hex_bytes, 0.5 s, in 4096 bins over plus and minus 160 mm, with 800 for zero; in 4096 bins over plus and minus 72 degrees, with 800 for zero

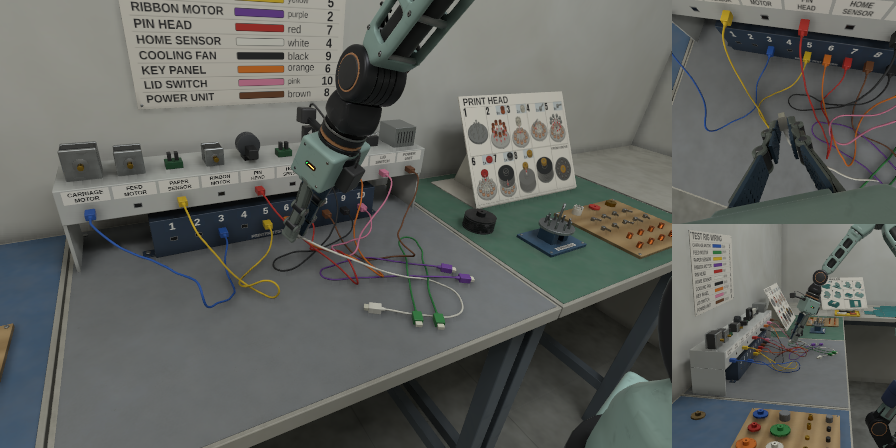R -45 333 582, -33 91 24, 58 0 81, 15. Base. Camera 1263, 3 49 87, 100 -6 0

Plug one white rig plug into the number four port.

DD28A19156F581EA3DFFF800800800
